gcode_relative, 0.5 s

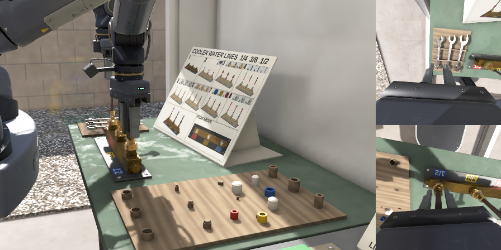R 381 35 882, 0 0 -100, -25 97 0, 31. L 409 492 950, 0 0 -100, 0 -100 0, 24. Base. Camera 195 -843 1131, 34 91 -26, 94 -35 1

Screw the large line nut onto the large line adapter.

T1 G91 G1 X-0.4 Y0.3 Z0.3 A-0.1 B0.1 C0.3 S15.2
